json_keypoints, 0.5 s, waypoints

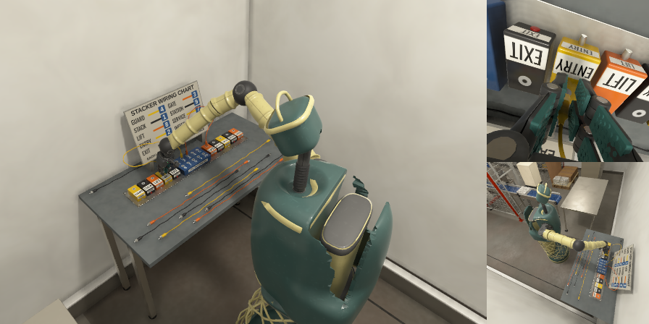R 926 -183 928, 37 -7 -93, 15 99 -1, 14. Base. Camera -263 829 2212, 42 -65 -63, -83 -55 1
{"arm": {"points": [881.3, -175.5, 1039.3, 923.4, -200.0, 928.3, 928.5, -166.8, 928.0]}, "base": [0.0, 0.0, 0.000]}

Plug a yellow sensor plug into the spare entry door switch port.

{"arm": {"points": [901.4, -179.1, 1043.8, 923.6, -194.1, 926.4, 926.6, -174.3, 926.2]}, "base": [0.1, 0.0, 0.001]}
